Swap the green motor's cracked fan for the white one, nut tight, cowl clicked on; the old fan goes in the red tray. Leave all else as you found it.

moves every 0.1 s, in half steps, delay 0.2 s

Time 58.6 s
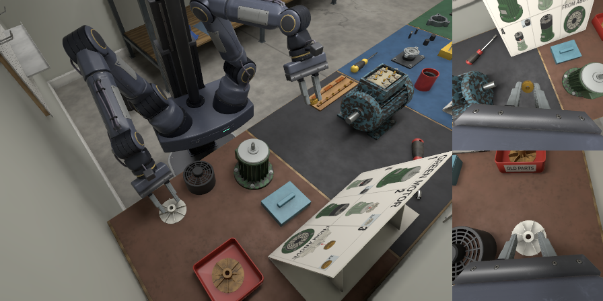C552 R436698344536584460426500433044e386606425 L548651404526585454405515473025e470605478

hold
R501498502500500500460
R501498502500500500460
R501498502500500500460
hold
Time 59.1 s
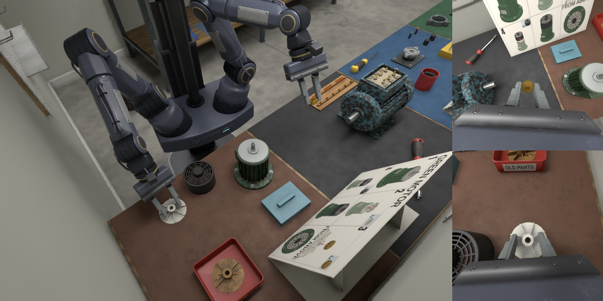C552 R437699343536584460426500433044e386606425 L548651404526585454405515473025e470605478

R499500503500500500463
hold
hold
hold
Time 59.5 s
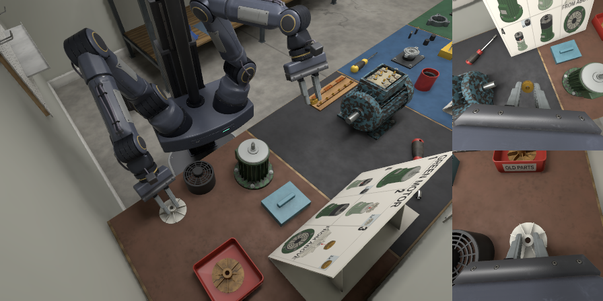C552 R437699343537584460426501433023e386606425 L548651404526585454405515473025e470605478

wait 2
R501480502500496500500
R501456502500492500500
R503428503498488501500
R506406504498484501500
R517398511500480500500
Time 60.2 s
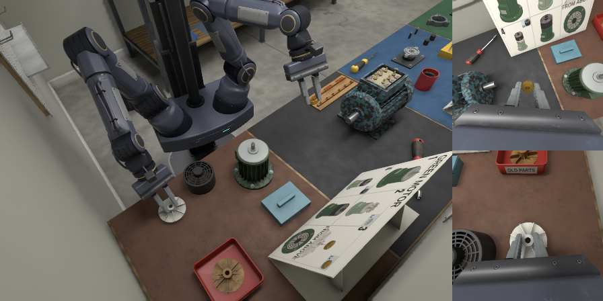C552 R437694343538584462428501430023e384606428 L548651404526585454405515473025e470605478

R533402520500478500500
R551410529500478500500
R564420537500478500500
R574430540500480500500
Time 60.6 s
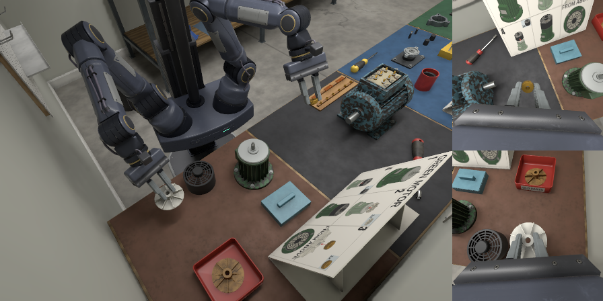C552 R442674346543584467439500420023e382605433 L548651404526585454405515473025e470605478

R576436541500480500500
R579442544500480500500
R585450548499480498500
R592464550499480498500e521504476
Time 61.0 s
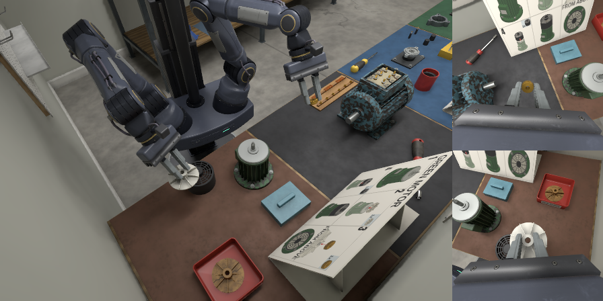C552 R455661353546584473450500413023e384604433 L548651404526585454405515473025e470605478

R592478550500480500500
R595490551500480500500
R596496555500478500500
R595498553499480498500
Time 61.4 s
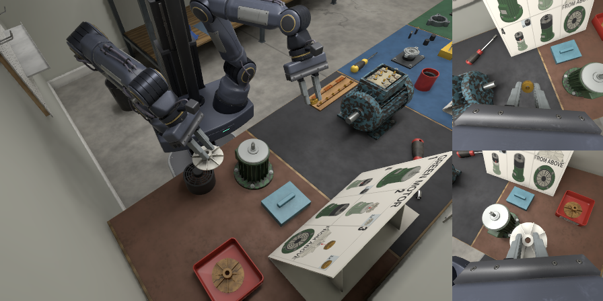C552 R476653364550584481465500406023e390605427 L548651404526585454405515473025e470605478

R593500552499480498500
R580504546500482500500
R564510537500484500500
R540518524
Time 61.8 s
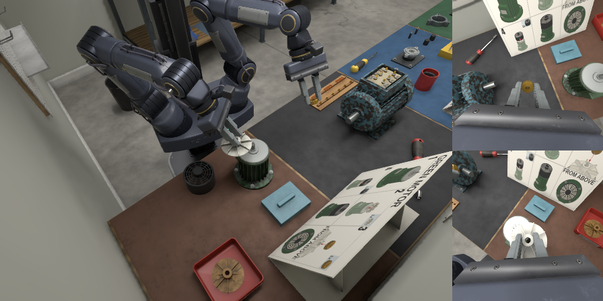C552 R496653374552584489479500402023e400606422 L548651404526585454405515473025e470605478

R519524512
R504518505
hold
hold
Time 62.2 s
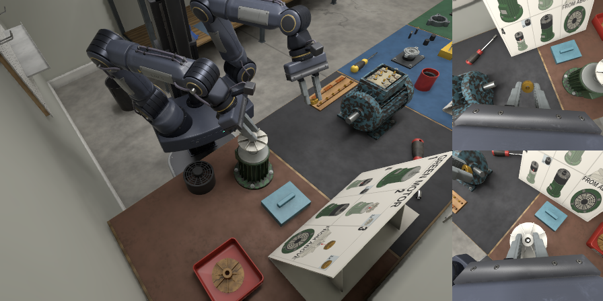C552 R504657378553584491485500401023e404607420 L548651404526585454405515473025e470605478

R499498503
hold
R499502503
R499508503
R500510500
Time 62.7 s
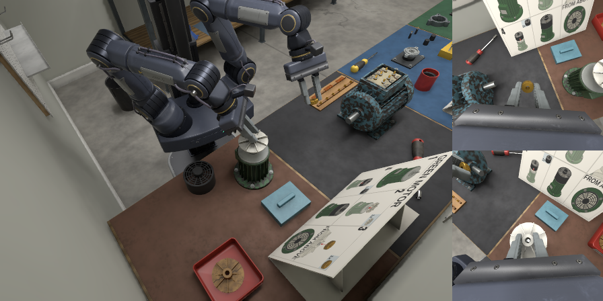C552 R503658378553584491484500401023e403607421 L549651404526585454405515473025e471605478

R500510500
R499510503
R499510503
R499510503
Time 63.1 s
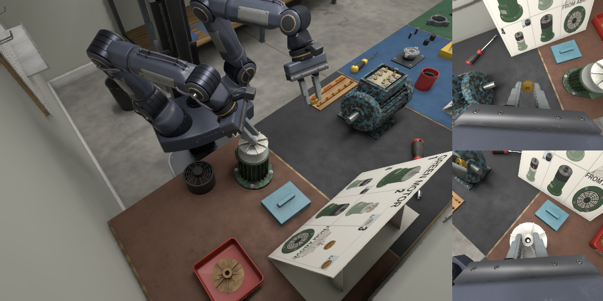C552 R503660378553584491484500401023e404607420 L549651404526585454405515473025e470605478

R499512503
R501512502
R501510502
R499510503
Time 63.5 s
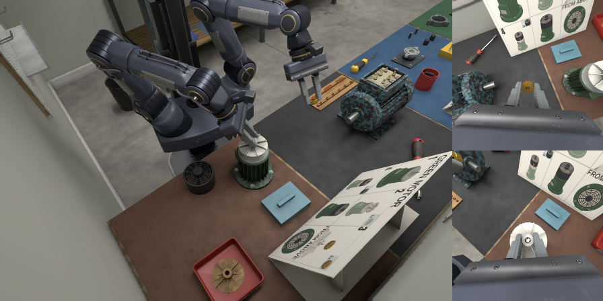C552 R503663378553584491484500401023e403607420 L548651404526585454405515473025e470605478

R499510503
R501510502
R501508502
R501504502
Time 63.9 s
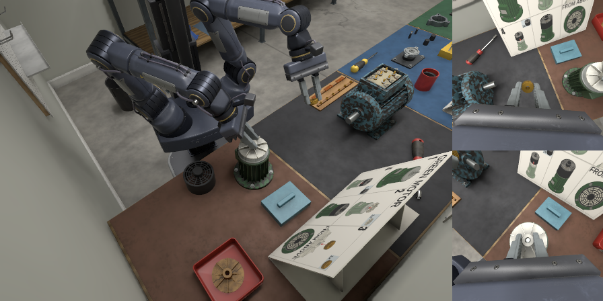C552 R503665378553584491484500401023e404607420 L548651404526585454405515473025e470605478

hold
R499500503
hold
R501500502500500500523
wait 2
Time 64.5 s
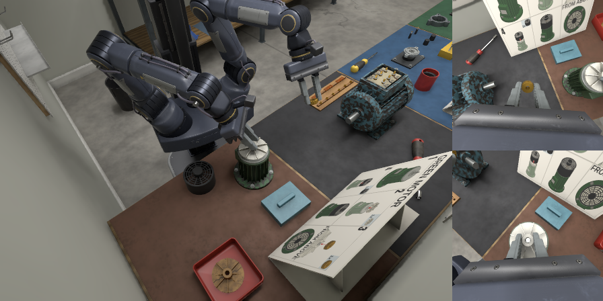C552 R503666378553584491484500401023e404607420 L548651404526585454405515473025e470605478

hold
hold
hold
hold
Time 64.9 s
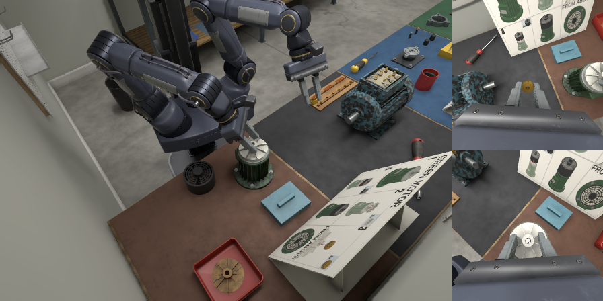C552 R504666378553584491484500401046e404607419 L548651404526585454405515473025e470605478

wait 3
R494492502 L494498500
R484478503 L478500491505500502500
R467464503500500500524 L458502479511500507500
R439460501500504500500 L436504463519500512500
R414466497500510500500 L419506457524500515500
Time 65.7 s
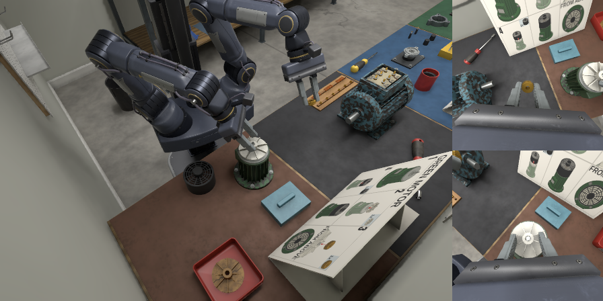C552 R500662378553584491484500401046e401606421 L544651402524587458405514474025e469606476

R395482493500514500500 L409506452527500516500
R392496489500516500500 L409506452527500516500
R392502488501516502500 L408506450525500517500
R392508488501516502500 L408506450525500517500
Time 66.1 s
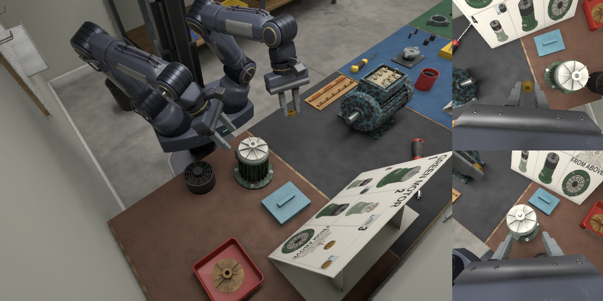C552 R480658377552584487475500403070e387604432 L526653392515596475403509476025e467612464

R394524489501518502500 L409504452528500518500
R407542490501520502500 L419508457525500517500
R429566491501520502500 L437518465517500513500
R456578496501518502500 L458528479512500509500
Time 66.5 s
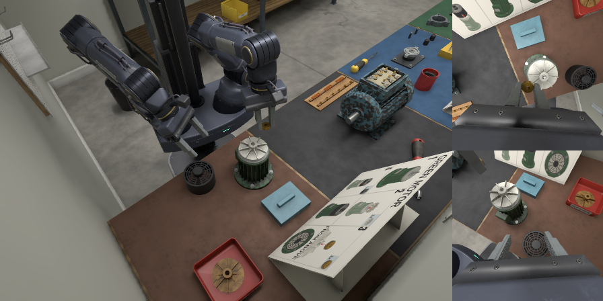C552 R460662374550584481465500406070e378604440 L509654383505600493403503476025e469617454

R478568499501514502500 L480534492e490518482
R494544500501508502500 L496532499
R501522502 L499516503
L501504502
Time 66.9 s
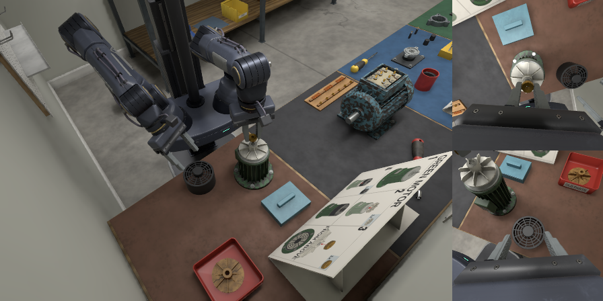C552 R452677373547585476454501411070e376604444 L501661378500600501403500476025e469622447

hold
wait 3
L503498503
L504498505
hold
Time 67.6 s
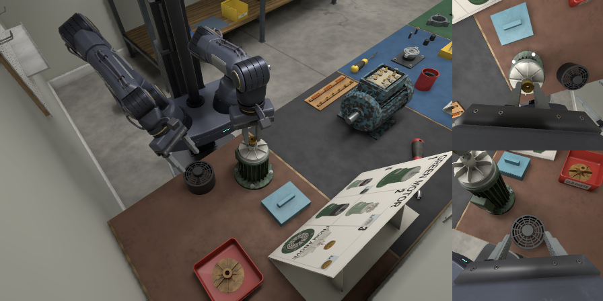C552 R452678373546585476454500411070e376604444 L501662378500600500403500477025e468623447

hold
L501498502
hold
L501502502
L501506502
L501508502
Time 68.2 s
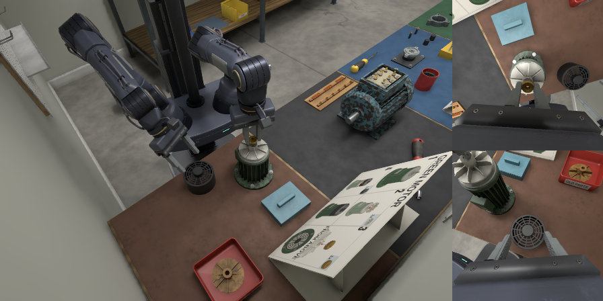C552 R452678373546585476454500411070e376604444 L501662378500600500403500476025e468622447

L501506504
L501504504500534500500
L499502503500578500500
L499504503500606500500
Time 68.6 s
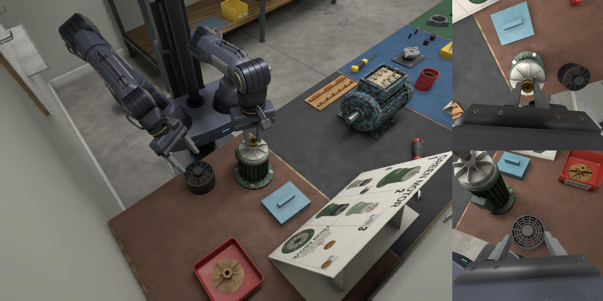C552 R452678373546585476454500411070e376604444 L502663378500600500403500476025e468623447

L499504503500618500500e517486511
L499504503501618502500
L499504503501616502500
L499504503501620502500e519486510
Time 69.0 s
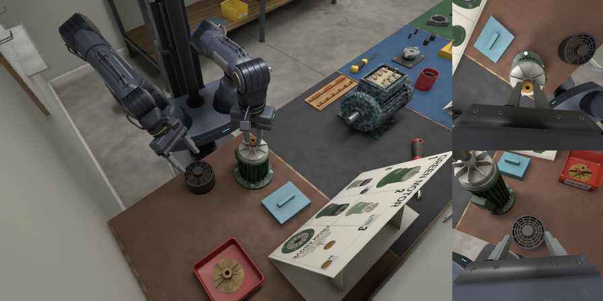C552 R452678373546585476454500411070e376604444 L502663378501600500409501542025e471620449

L499504504501618502500
L499504504501616502500
L498504505501616502500
L498504505500616500500
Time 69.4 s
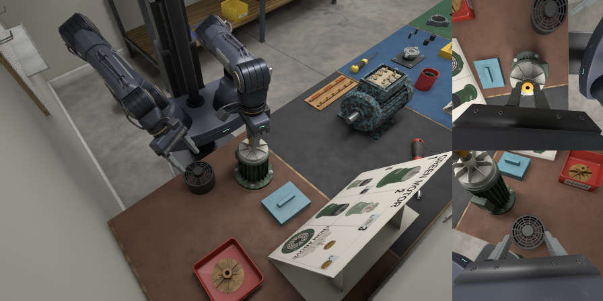C552 R452678373546585476454500411070e376604444 L502663378500600500471500596025e475616451

L498504505502616499500e521494505
L498504505503618501500
L498504505503618501500
L498504505503616501500
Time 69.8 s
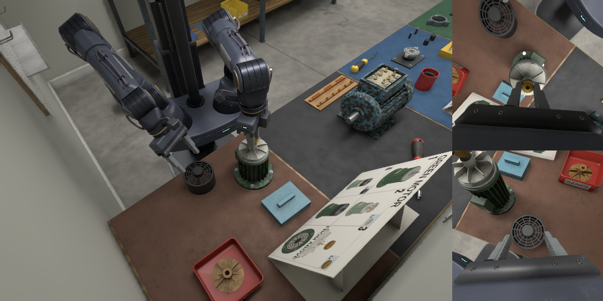C552 R452678373546585476454500411070e376604444 L502663378501600499560500580025e482614454

L498504505503614501500e523494505
L500504506502616499500
L500504506500616500500
L500504506502616499500
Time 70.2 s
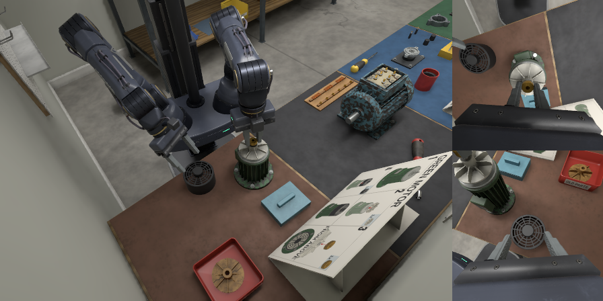C552 R452678373546585476454500411070e376604444 L502663378500600499600500509025e487612455

L500504506502616499500e520500502
L500504506502618499500
L500504506502616499500
L500502506502616499500
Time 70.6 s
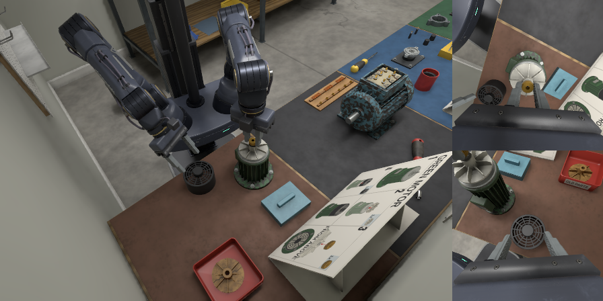C552 R452678373546585476454500411070e376604444 L501663378500600499573499432025e492611456

L500502506502616499500
L501500504500616500500e521502499
L501498504501618502500
L501498504500618500500
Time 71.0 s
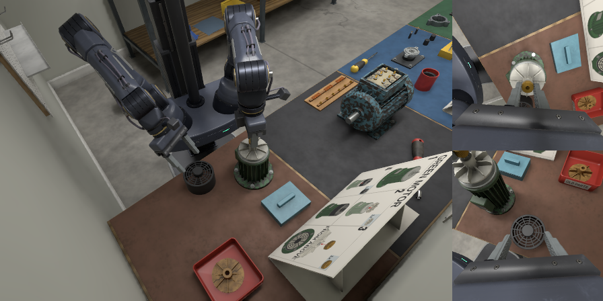C552 R452678373546585476454500411070e376604444 L501663378500600500499500400025e498611457

L501496504500618500500
L501494504500614500500
L501494504500612500500e516502497
L501492504500584500500
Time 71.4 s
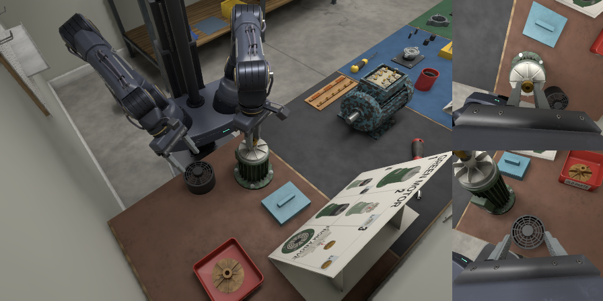C552 R452678373546585476454500411070e376605444 L501663378500600500431500427025e501612457

L499492504500538500500
hold
hold
L501498502
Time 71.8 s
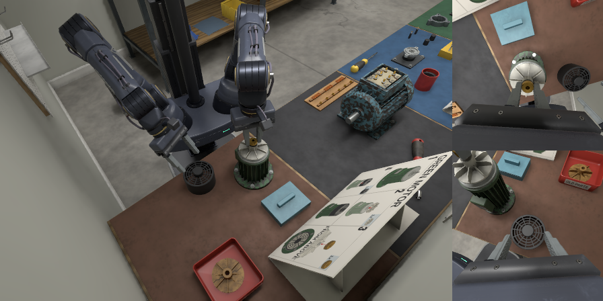C552 R452678373546585476454500411070e376604444 L502663378500600500403500477025e504612457

hold
hold
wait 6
L501496502500494500510
L499494503500482500509
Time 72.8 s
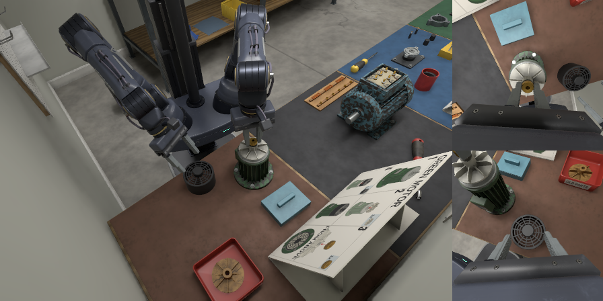C552 R452678373546585476454500411070e376604444 L502663378500600500403500477025e504612456

L499494503500446500500
L499494503500410500500
L501494504500390500500
L501500504500388500500
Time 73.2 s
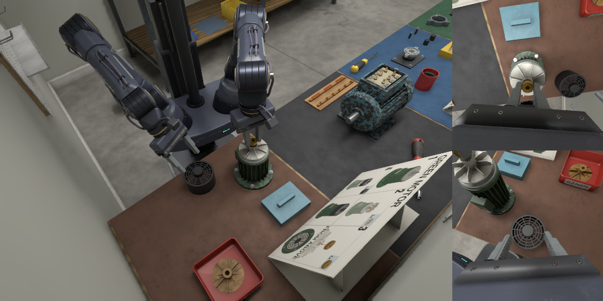C552 R452678373546585476454500411070e376604444 L501663378499600500418500443034e502612457

L501500502500384500500e473500497
L499500503502388499500
L499500503502386499500
L501500502500386500500
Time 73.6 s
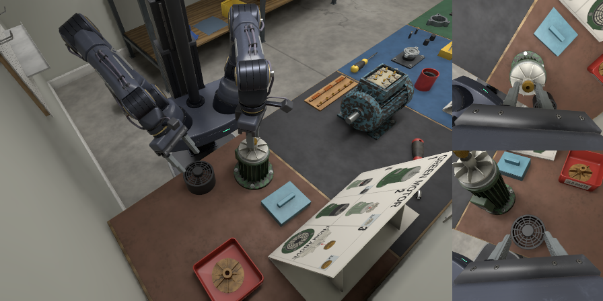C552 R452678373546585476454500411070e376605444 L501663378500600500486500401034e498611456

L501498502500386500500
L501500502500388500500e473500497
L501500502500388500500
L501500502500388500500
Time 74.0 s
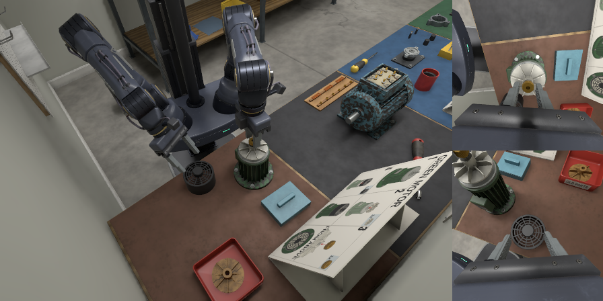C552 R452678373546585476454500411070e376605444 L502663378500600500556500417034e495611456

L501500504500386500500
L499500504500386500500
L499498503500388500500e471508491
L501498502500388500500
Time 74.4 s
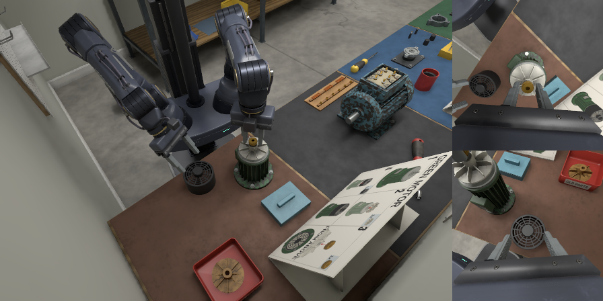C552 R452678373546585476454500411070e376604444 L502663378500600500599500484034e489612456

L501500502500388500500
L501500502500386500500
L501500502500388500500
L501500502500386500500e473512489
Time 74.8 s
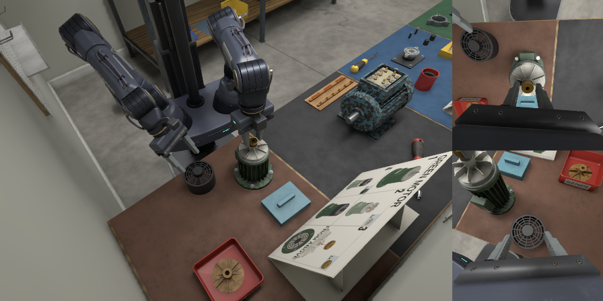C552 R452678373546585476454500411070e376604444 L501663378500600500572500569034e483613454

L501498504500388500500
L501500502500388500500
L501498502500388500500
L501500502500386500500e474514488
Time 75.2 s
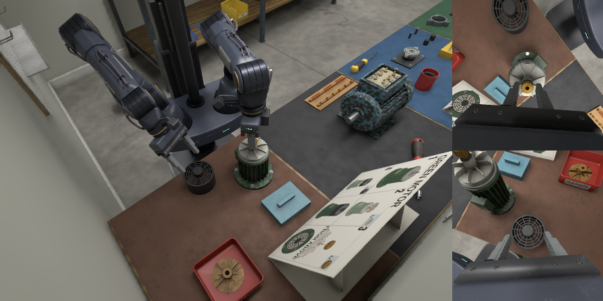C552 R452678373546585476454500411070e376604444 L502663378500600500509500600034e479615453

L501500504500388500500
L499500503500386500500
L499500503500386500500
L501500502500388500500e478520487
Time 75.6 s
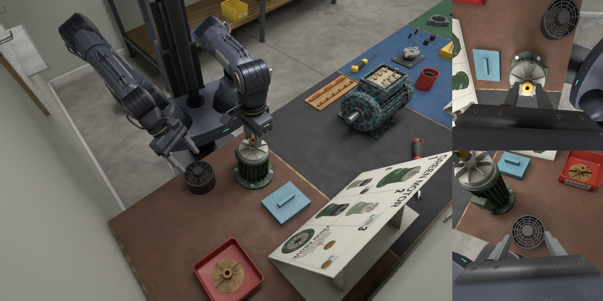C552 R452678373546585476454500411070e376604444 L502664378500600500425500566034e473618450

L501500504500386500500
L501498502500394500483
L501498502500428500500
L501500502500470500500
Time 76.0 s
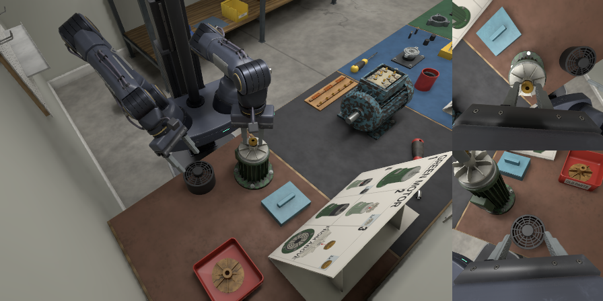C552 R452678373546585476454500411070e376604444 L501664378500600500400500493034e469622447

L501500504500534500500
L499500503500586500500e510490509
L499500504500612500500
L499500503500616500500
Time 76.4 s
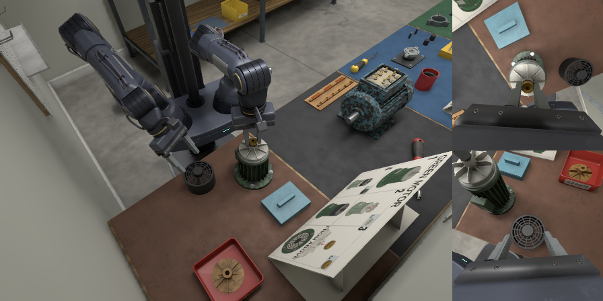C552 R452678373546585476454500411070e376604444 L502664378500600500400500508024e470621448

L499500503500620500490
L499500503501618502500e520488510
L499500503501616502500
L499500503501616502500
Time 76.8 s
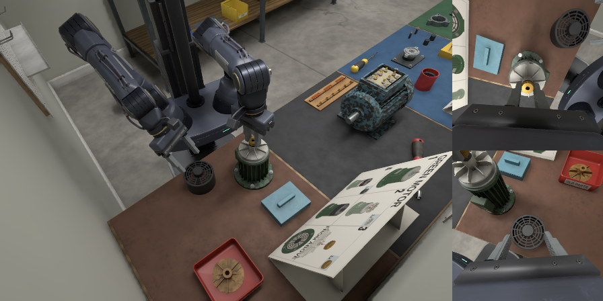C552 R452678373546585476454500411070e376604444 L502664378501600500431500572024e473618450

L499500504501618502500
L499500504501618502500e522488509
L499500504501616502500
L499500504501614502500
